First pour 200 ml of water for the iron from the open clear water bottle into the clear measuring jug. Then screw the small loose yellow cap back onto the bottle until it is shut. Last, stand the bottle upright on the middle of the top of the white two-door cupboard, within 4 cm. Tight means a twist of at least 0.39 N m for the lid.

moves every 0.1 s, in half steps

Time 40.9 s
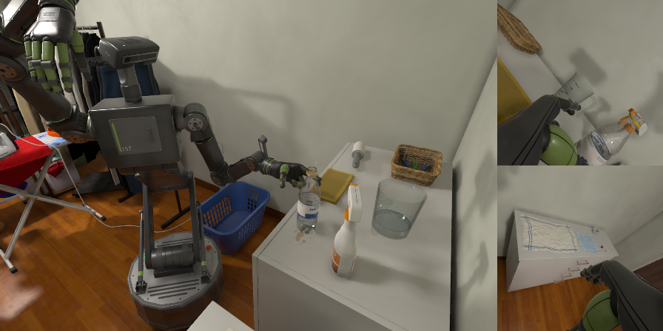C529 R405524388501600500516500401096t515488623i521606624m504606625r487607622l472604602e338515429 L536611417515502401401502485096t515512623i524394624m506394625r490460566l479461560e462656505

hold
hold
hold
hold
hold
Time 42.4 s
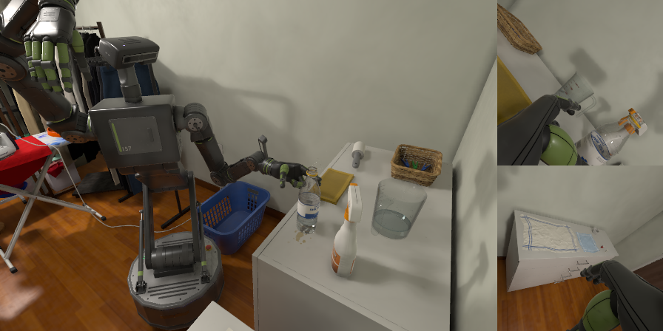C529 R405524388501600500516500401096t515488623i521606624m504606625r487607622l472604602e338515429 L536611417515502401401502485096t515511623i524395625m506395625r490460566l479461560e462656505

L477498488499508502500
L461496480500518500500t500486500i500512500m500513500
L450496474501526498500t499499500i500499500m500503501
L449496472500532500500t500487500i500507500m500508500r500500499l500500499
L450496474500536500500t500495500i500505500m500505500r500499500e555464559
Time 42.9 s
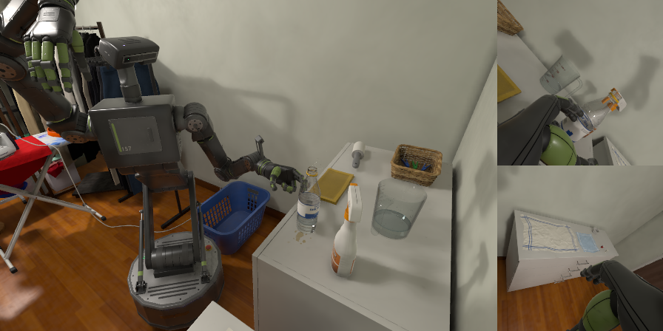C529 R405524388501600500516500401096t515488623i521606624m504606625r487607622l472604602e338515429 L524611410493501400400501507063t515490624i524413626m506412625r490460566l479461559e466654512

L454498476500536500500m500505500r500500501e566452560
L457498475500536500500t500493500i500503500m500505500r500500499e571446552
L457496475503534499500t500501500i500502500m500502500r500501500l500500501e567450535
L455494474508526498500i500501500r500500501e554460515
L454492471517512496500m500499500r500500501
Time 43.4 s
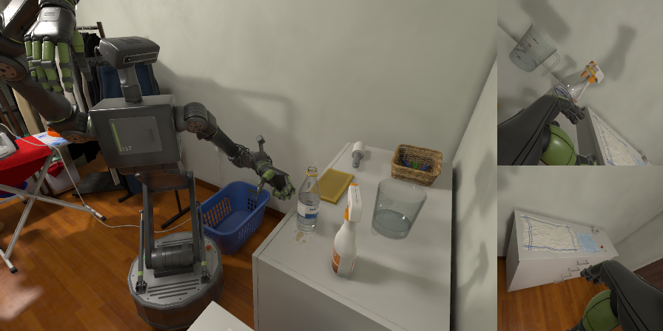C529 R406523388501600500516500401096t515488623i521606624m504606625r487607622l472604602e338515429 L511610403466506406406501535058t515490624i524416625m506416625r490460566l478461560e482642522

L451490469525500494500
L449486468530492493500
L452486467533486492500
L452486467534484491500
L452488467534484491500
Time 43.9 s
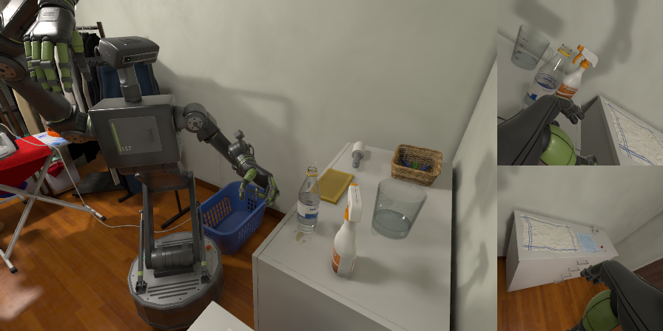C529 R405524388501600500516500401096t515488623i521606624m504606625r487607622l472604602e338515429 L498609394476535409403498525059t515491624i524416625m506416625r490460567l478461560e488644503

L452488467534486491500e552466391
L452488467536486492500
L452488467536484492500
L454488468534486491500
L463490477526490493500
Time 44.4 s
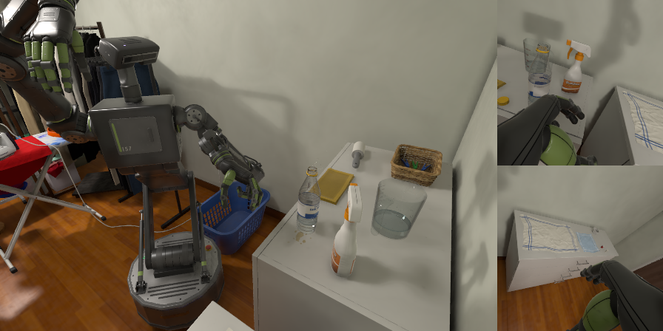C529 R405524387501600500516500401096t515488623i521606624m504606625r487607622l472604602e338515429 L487607386492562422401500511059t515491624i524416625m506416625r490460567l478461560e496634470

L474494486515494495500
L478494491511498497500e516464467
L482494491510498499500e542436479
L477488488509500496500e561404479
L475490487509498496500e570370483
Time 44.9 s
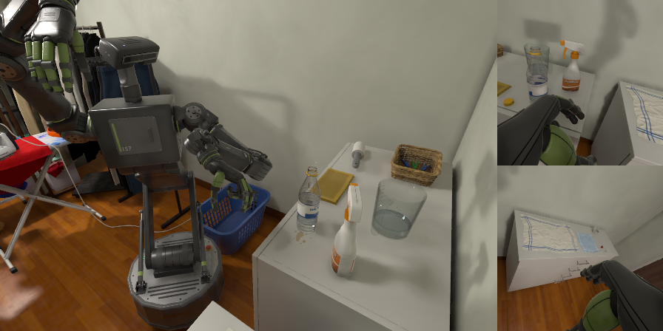C529 R406524388501600500516500401096t515488623i521606624m504606625r487607622l472604602e338515429 L481606382496570429400502508059t515491624i524416625m506416625r490460567l478461560e503620459

L488496493513494499500e560358488
L494496494517492499500e537368483
L489492491518492497500e512384470
L491486492519492496500e503394473
Re500498500 L516472501524496496500e503412495
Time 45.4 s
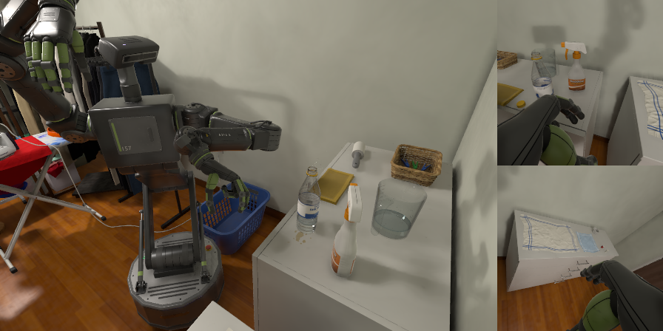C529 R405523388501600500516500401096t515488623i521606624m504606625r487607622l472604602e338515429 L480605380503581441400504501059t515491624i524416625m506416625r490460567l478461560e511586453

L543456511530498498500e513426520
L568448524531500500500e522438544
L581440532528504501500e521450553
L586440533528504501500
L584442532528504501500
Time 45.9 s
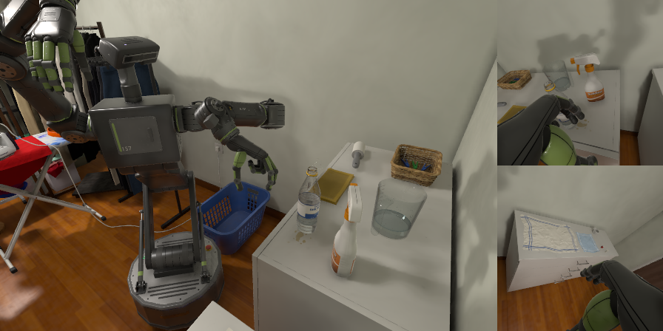C529 R406524388501600500516500401096t515488623i521606624m504606625r487607622l472604602e338515429 L501591388502594465400503503059t515491624i524416625m506416625r490460567l478461560e516571463

L585442530528504501500
L585442530528502501500e505472527
L586442533529502499500e500456526
L584442532527504498500e497458519
L580450527524502499500e495466508
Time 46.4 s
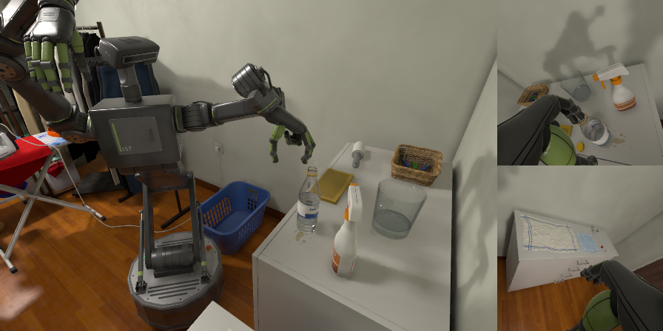C529 R405524388501600500516500401096t515488623i521606624m504606625r487607622l472604602e338515429 L525577397500600490400501507059t515491624i524416625m506416625r490460567l478461560e516562470

L573464520522502499500e493474500
L559486504514502500500
L545506493508502498500
L526516488504500498500
L514514490
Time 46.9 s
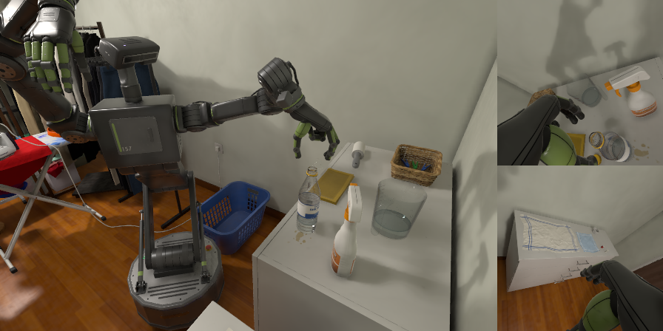C529 R406524387501600500516500401096t515488623i521606624m504606625r487607622l472604602e338515429 L538577397499600501400499508059t515491624i524416625m506416625r490460567l478461560e515559468

L503506495
hold
hold
hold
L496510502t500494500i500505500m500505500
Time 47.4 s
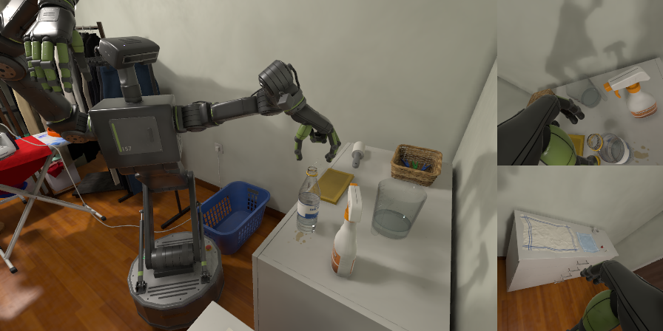C529 R405524388501600500516500401096t515488623i521606624m504606625r487607622l472604602e338515429 L538577396500600500400500508059t515490624i524416625m506416625r490460567l478461560e515560468

L496524502
L495536504t500495500i500505500m500505500
L495542504t500496500i500505500m500505500
L496540502t500496500i500505500m500505500
L497530501t500496500i500505500m500505500
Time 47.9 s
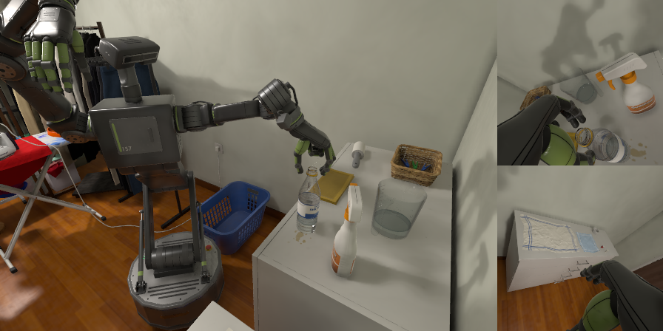C529 R406524388501600500516500401096t515488623i521606624m504606625r487607622l472604602e338515429 L538588396500600500400500508042t515482624i524425626m506425625r490460567l478461560e517564470

L496514502t500496500i500505500m500505500
L496502502t500496500i500506500m500505500
Lt500496500i500506500m500505500
Lt500496500i500506500m500505500
Lt500496500i500506500m500505500
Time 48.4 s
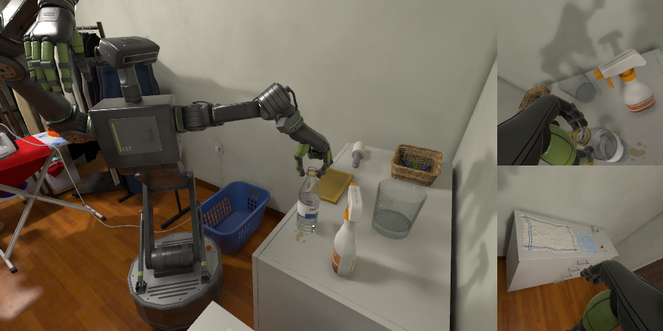C529 R405524388501600500516500401096t515488623i521606624m504606625r487607622l472604602e337515429 L538590396500600500400500508028t516476624i524434626m506433625r490460567l478461560e517565471

Lt499496500i500506500m500505500
Lt499496500i500506500m500505500
Lt500495500i500506500m500505500
Lt500499500i500502500m500505500
Lt501494499i499503499m500502499r500500499l501500499
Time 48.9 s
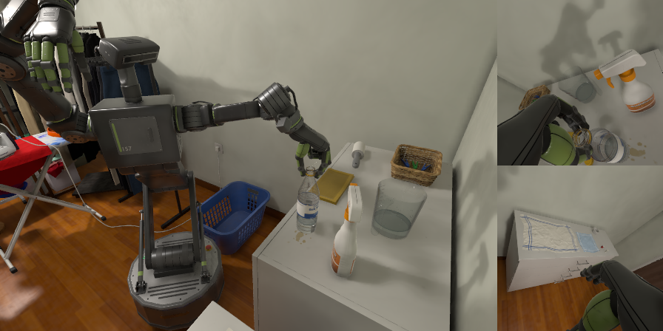C529 R405524388501600500516500401096t515488623i521606624m504606625r487607622l472604602e338515429 L538589396500600500400500508020t515474625i524440626m506439626r490460567l478461560e517565471

Lt502483495i498507497m500506497r500500497l501500497
Lt503474491i498512495m499510494
Lt502474491i498513495m499511495r500500497l501500497
Lt502474491i498514495m499512495r500500497l501500497
Lr500500497
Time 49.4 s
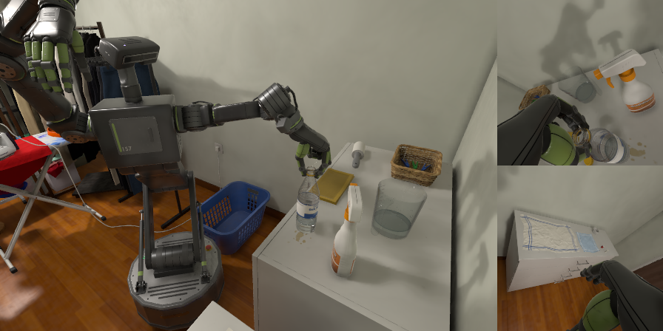C529 R405524388501600500516500401096t515488623i521606624m504606625r487607622l472604602e338515429 L538590396500600500400500508016t515471624i524441625m506439625r490460562l479461555e517565471

Lr500500497l500500498
Lr500500497l500500498
L498496503
Lr500499498l500499498
L496494502
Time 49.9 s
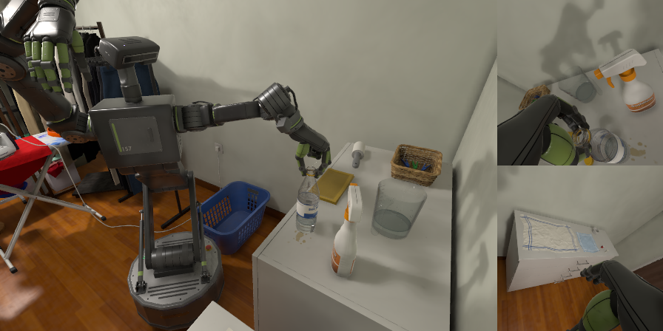C529 R405524388501600500516500401096t515488623i521606624m504606625r487607622l472604602e338515429 L538590397500600500400500508016t514471624i524441625m505439625r490460558l479460552e517565471

hold
Lr499499499l500499499
R494502501499500497500 L496492502
R491510499500502493500 L496486502
R484526495500502486500 L493476500500502500500r500499499l500499499
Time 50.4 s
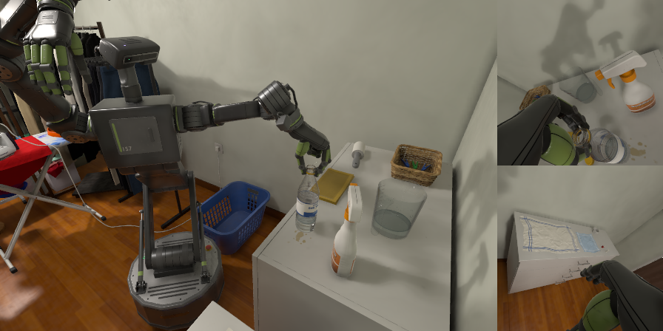C529 R405525387504600500515499401096t515488623i521606624m504606625r487607622l472604602e335516428 L537588397500600500400500508016t514471624i524441625m505439625r490459557l478459551e517565471

R477544488498504477500 L486466500500504500500
R470558484498506470500 L465468499500508500500
R466564483496506465500 L440480498500514500500m500512494r500498499e497488501
R466568483497506463500 L419494497500518500500e499492502
R467572481497506463500 L405504497500522500500e499500497
